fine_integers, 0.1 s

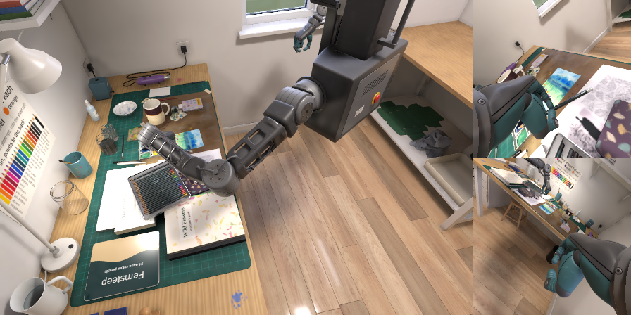R 451 -332 989, 0 0 -100, 35 94 0, 6, tips 18 32 106, 18 62 108, 6 43 74, -10 40 66. L 461 528 832, 0 0 -100, -69 72 0, 0, tips 18 -37 106, 19 -54 108, 6 -45 64, -10 -42 56. Base. Camera -364 818 1678, 52 -42 -75, -66 -75 -5
45056,-33161,98903,-5556,-30902,-52,571,1771,3209,10623,1818,6230,10800,625,4329,7373,-978,4034,6583,46113,52818,83173,-11686,29121,37,0,1784,-3702,10576,1880,-5408,10787,637,-4462,6380,-993,-4224,5626,0,0,0

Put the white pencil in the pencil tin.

45021,-33129,98883,-5553,-30900,-33,612,1776,3211,10624,1813,6223,10797,622,4340,7319,-980,4033,6592,45667,56507,83855,-14037,28030,146,0,1858,-4217,10336,1987,-4818,10439,634,-4412,6422,-990,-4186,5702,11,14,1
